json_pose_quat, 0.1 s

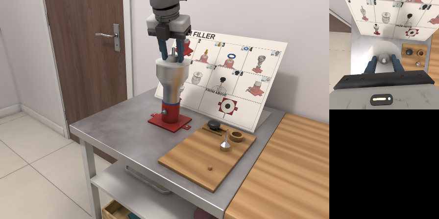R 655 263 1073, 24 26 -94, 74 -68 0, 43. Camera 455 -395 1241, 24 86 -45, 97 -25 3
{"arm": {"position": [0.655, 0.263, 1.073], "rotation": [0.071, -0.901, -0.395, -0.166], "gripper": 0.043}}

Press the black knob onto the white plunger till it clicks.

{"arm": {"gripper": 0.045}}
